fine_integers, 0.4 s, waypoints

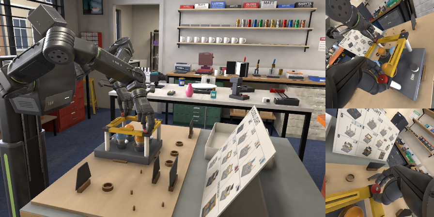R 593 -121 163, 0 -1 -100, 67 -74 0, 22, tips 9 21 104, 20 56 106, 5 56 106, -8 34 48, -18 33 44. L 425 54 159, 0 0 -100, -83 55 0, 19, tips 13 -24 104, 20 -56 105, 5 -55 105, -8 -34 55, -18 -32 49. Base. Camera 859 -964 476, -23 94 -26, 97 25 3
59309,-12059,16298,29247,11345,-78,2218,915,2131,10396,2023,5624,10565,514,5594,10556,-783,3413,4763,-1841,3349,4359,42497,5397,15859,14840,-27677,-40,1855,1265,-2423,10424,2015,-5571,10525,505,-5504,10484,-838,-3405,5477,-1771,-3249,4949,0,0,0

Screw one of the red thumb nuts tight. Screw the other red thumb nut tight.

59209,-12063,16199,23429,20899,12,3348,1219,1620,10482,2023,6224,10565,514,6294,10556,-793,3409,5180,-1742,3248,4659,42496,5349,15775,13762,-28246,63,120,1730,-5944,8687,1740,-3648,9802,387,-3753,9735,-837,-3408,5165,-1670,-3287,4643,-1,-8,-1
